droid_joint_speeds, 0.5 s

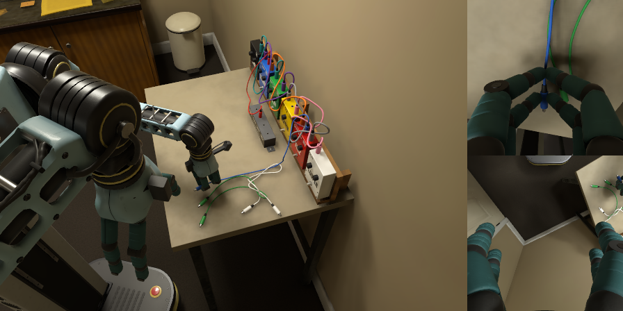R joints 123 21 -92 92 121 -98 -18, 411 -31 445, 0 0 -100, 0 100 0, 112, tips 19 -66 131, 19 66 131, -19 66 131, -19 -66 131. L joints -10 33 -3 116 32 -100 151, 359 312 44, 1 0 -100, 71 -71 1, 0, tips 19 7 130, 19 -6 130, -19 -11 132, -19 9 132. Torso joints 757. Base. Camera 601 -224 888, -17 60 -78, 97 23 -4

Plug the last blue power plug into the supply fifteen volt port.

[0.00, 0.00, 0.00, 0.00, 0.00, 0.00, 0.00, 0.00, 0.000, 0.000, 0.000, 0.000, 0.000, 0.000, 0.000, 0.000, 0.000, 0.000, 0.000, 0.000, 0.09, -0.17, -0.07, -0.08, -0.16, -0.04, 0.43, 1.00, 0.000, 0.000, 0.000, 0.000, 0.000, 0.000, 0.000, 0.000, 0.000, 0.000, 0.000, 0.000, -0.001, 0.000, 0.000, 0.000]
